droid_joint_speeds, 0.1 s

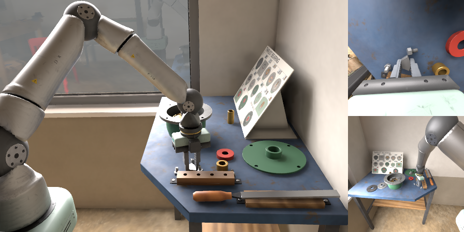R joints 18 50 -47 109 52 45 67, 334 -394 13, 0 0 -100, 32 -95 0, 23. Torso joints 519. Camera -461 -428 553, 91 9 -41, 8 -100 -5

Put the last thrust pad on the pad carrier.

[0.00, 0.00, 0.00, 0.00, 0.00, 0.00, 0.00, 1.00, 0.000]
